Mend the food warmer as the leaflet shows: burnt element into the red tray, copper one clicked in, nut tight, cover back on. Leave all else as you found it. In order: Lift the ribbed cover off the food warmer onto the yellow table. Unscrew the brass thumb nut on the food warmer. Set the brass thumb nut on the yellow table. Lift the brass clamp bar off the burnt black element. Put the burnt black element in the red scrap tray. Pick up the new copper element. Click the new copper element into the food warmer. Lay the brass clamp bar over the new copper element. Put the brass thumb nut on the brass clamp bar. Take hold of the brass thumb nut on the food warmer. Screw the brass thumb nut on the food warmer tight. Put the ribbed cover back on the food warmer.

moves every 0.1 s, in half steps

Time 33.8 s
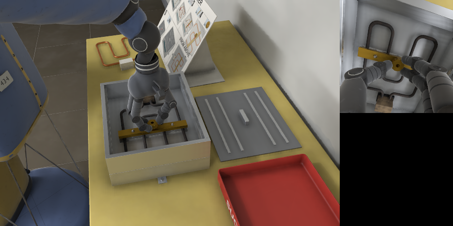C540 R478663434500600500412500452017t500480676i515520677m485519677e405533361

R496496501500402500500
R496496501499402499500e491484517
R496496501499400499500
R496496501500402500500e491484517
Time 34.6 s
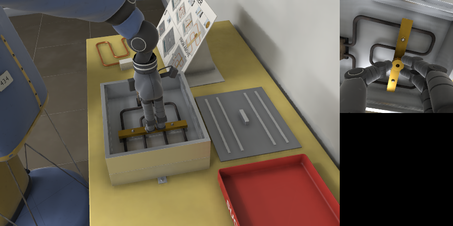C540 R476663434500600500542500409017t500480676i515520677m485519677e401524370

R497496500500406500500t500514495i500490497m500490497e497498500
R497496500500416500500t500502499i500498499m500498499e515530466
R499496501500436500500t500499500i500501500m500501500e527554444
R499494501500466500500t500497500i500502500m500502500e521544455
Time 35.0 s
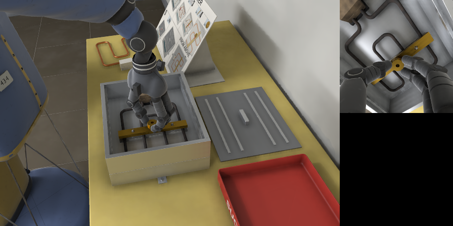C540 R476663434500600500587500451020t500478676i515521678m485520677e402529364

R497492503500502500500t500497500i500503500m500503500e522540465
R497490506500540500500i500503500m500503500e525546462
R500492503500568500500e520538472
R500496503499584501500
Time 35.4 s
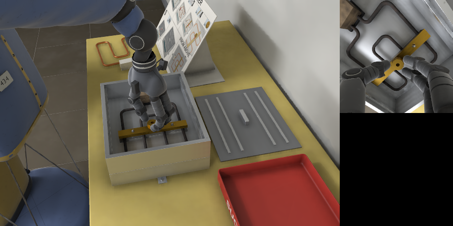C540 R476662434500600500573500431026t500475676i515524678m485524678e406537357

R500498503500590500500t500498500i500501500m500501500
R500498503499592499500i500501500m500502500e513520488
R500498503499594499500t500498500i500501500
R500498503500594500500i500501500e510518490
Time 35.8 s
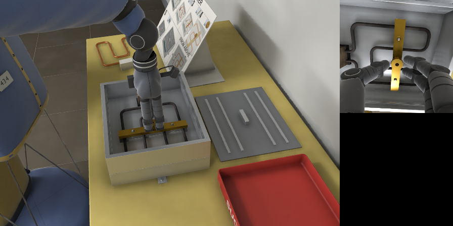C540 R477661434501600500511500401030t500473676i515526678m485525678e408541354

R501500501500594500500
R501498501500594500500e509518489
R499496501500592500500t500499500m500501500
R499498501500594500500
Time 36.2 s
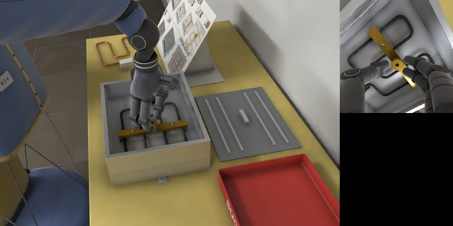C540 R477662434500600500443500417031t500473676i515526678m485526678e410544352

R500498500500594500500e510518490
R501498501499592499500
R501498501499590499500e503504497
R500498500500592500500e499500499
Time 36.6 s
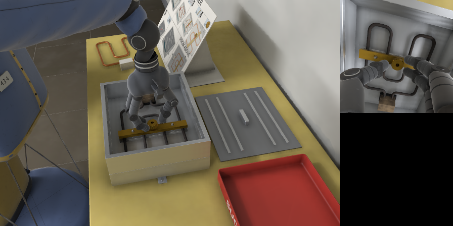C540 R478662434500600500404500474032t500472676i515526678m485527678e411547351

R497496500500592500500
R497498500500592500500e506516489
R500500500500592500500
R499498501500594500500
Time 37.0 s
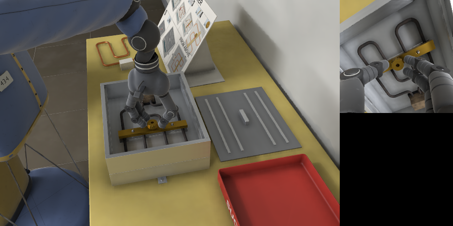C540 R478662433500600500409500542032t500472676i515526678m485527678e412549349

R497498500500594500500e506516489
R497498500499594499500
R496498501499594499500e506516492
R494498503500594500500
